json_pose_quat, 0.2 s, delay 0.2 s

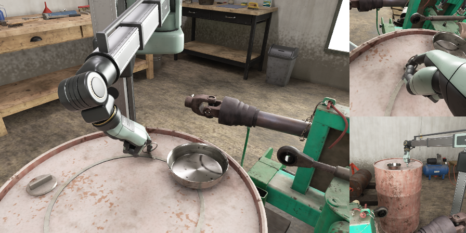R -69 -732 888, -21 19 -96, 97 16 -18, 0, tips 33 78 94, 31 110 121, 5 40 64, -10 38 59. Camera 12 -1285 1313, 7 87 -50, 100 -7 1
{"arm": {"position": [-0.069, -0.732, 0.888], "rotation": [0.145, -0.647, -0.748, -0.003], "gripper": 0.000, "thumb": [0.033, 0.078, 0.094], "index": [0.031, 0.110, 0.121], "middle": [0.005, 0.040, 0.064], "ring": [-0.010, 0.038, 0.059]}}

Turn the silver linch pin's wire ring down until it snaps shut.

{"arm": {"position": [-0.069, -0.732, 0.886], "rotation": [0.167, -0.644, -0.747, -0.006], "thumb": [0.033, 0.079, 0.095], "index": [0.028, 0.106, 0.123], "middle": [0.005, 0.039, 0.064]}}
